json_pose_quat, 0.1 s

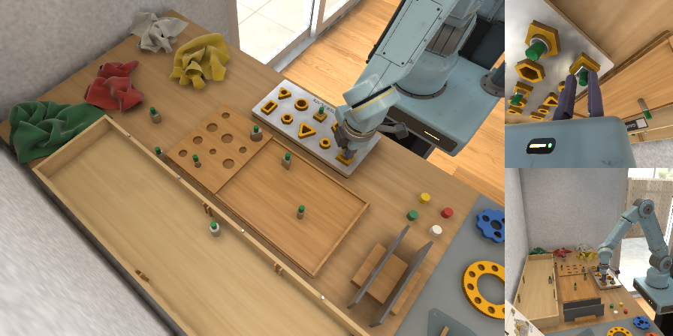R 466 18 57, 0 1 -100, 58 81 0, 19. Base. Camera 918 157 737, -35 -36 -87, -68 73 -3
{"arm": {"position": [0.466, 0.018, 0.057], "rotation": [0.003, -0.306, -0.952, -0.002], "gripper": 0.019}, "base": [0.000, 0.000, 0.000]}

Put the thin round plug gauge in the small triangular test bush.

{"arm": {"position": [0.471, 0.018, 0.071], "rotation": [0.004, -0.306, -0.952, -0.002]}}
